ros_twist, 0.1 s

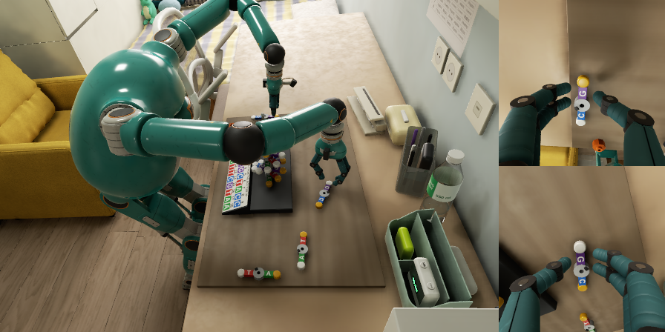R 606 -157 807, 0 -9 -100, 91 -42 4, 30, tips 0 -24 146, 12 23 146, -12 23 147. L 433 229 808, -8 4 -100, -3 -100 -3, 30, tips 0 24 146, 12 -23 146, -12 -23 146. Base. Camera 498 -885 1588, -13 71 -69, 99 6 -13

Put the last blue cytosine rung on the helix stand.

right_twist: {linear: {x: 0.000, y: 0.000, z: -0.036}, angular: {x: 0.00, y: 0.00, z: 0.00}}
right_gripper: {position: 0.030}
right_thumb: {thumb_x: 0.000, thumb_y: 0.000, thumb_z: 0.000}
right_index: {index_x: 0.000, index_y: 0.000, index_z: 0.000}
right_middle: {middle_x: 0.000, middle_y: 0.000, middle_z: 0.000}
left_twist: {linear: {x: 0.000, y: 0.000, z: 0.000}, angular: {x: 0.00, y: 0.00, z: 0.00}}
left_gripper: {position: 0.031}
left_thumb: {thumb_x: 0.000, thumb_y: 0.000, thumb_z: 0.000}
left_index: {index_x: 0.000, index_y: 0.000, index_z: 0.000}
left_middle: {middle_x: 0.000, middle_y: 0.000, middle_z: 0.000}
cmd_vel: {linear: {x: 0.000, y: 0.000}, angular: {z: 0.00}}
